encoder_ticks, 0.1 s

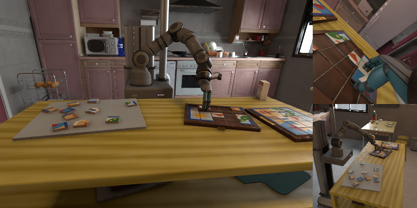R joints -90 50 -60 103 2 25 65, 489 255 853, 13 -5 -99, 95 -29 14, 41, tips 13 12 104, 17 65 105, 3 66 105. Torso joints 491. Base. Camera 1123 -36 1095, -93 12 -33, 12 99 2
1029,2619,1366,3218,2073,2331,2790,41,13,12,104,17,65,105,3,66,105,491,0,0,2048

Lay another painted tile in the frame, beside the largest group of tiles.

1032,2628,1370,3215,2074,2329,2792,26,13,18,104,18,62,105,3,64,104,491,0,0,2048
